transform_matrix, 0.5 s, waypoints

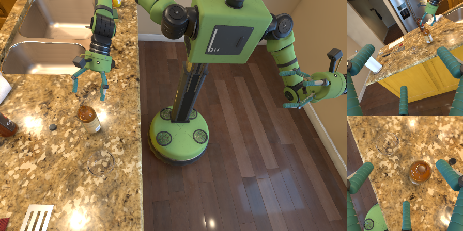R 301 -510 1147, 65 -24 -72, -1 -95 30, 102. L 411 86 1321, 1 -100 -8, -100 -1 -4, 102. Camera 713 -345 1704, -49 17 -85, 11 98 13
right matrix: 0.761 -0.014 0.649 0.301 0.185 -0.954 -0.237 -0.510 0.622 0.301 -0.723 1.147; gripper: 0.102
left matrix: -0.040 -0.999 0.012 0.411 -0.082 -0.008 -0.997 0.086 0.996 -0.041 -0.081 1.321; gripper: 0.102

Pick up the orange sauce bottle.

right matrix: 0.308 -0.073 0.949 0.244 -0.026 -0.997 -0.069 -0.539 0.951 -0.003 -0.309 1.032
left matrix: -0.040 -0.999 0.012 0.411 -0.081 -0.009 -0.997 0.086 0.996 -0.041 -0.080 1.321
